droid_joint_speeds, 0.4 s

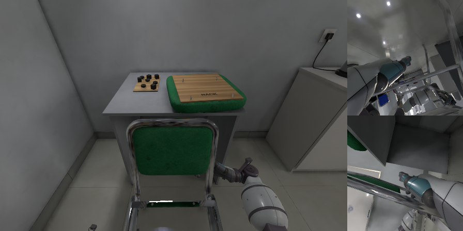R joints 60 15 -1 61 109 -104 13, 674 -150 514, -65 69 31, 65 72 -22, 0, tips 83 118 98, 33 100 130, 7 105 137. L joints 37 18 -3 58 111 -92 68, 523 184 285, 22 -78 59, 11 62 78, 0, tips 83 -118 98, 33 -101 130, 6 -105 137. Torso joints 183. Base. Head 0 35. Camera 298 0 1137, 81 0 -58, 0 -100 0

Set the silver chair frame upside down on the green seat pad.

[-0.01, 0.11, -0.23, 0.06, 0.21, -0.06, 0.02, 1.00, 0.000, 0.000, 0.000, 0.000, -0.012, -0.005, 0.000, -0.015, -0.005, -0.06, 0.00, 0.01, 0.20, 0.01, 0.06, 0.13, 1.00, 0.000, 0.000, 0.000, -0.001, 0.013, -0.005, 0.000, 0.012, -0.005, 0.001, 0.000, 0.000, 0.000, 0.00, 0.00]
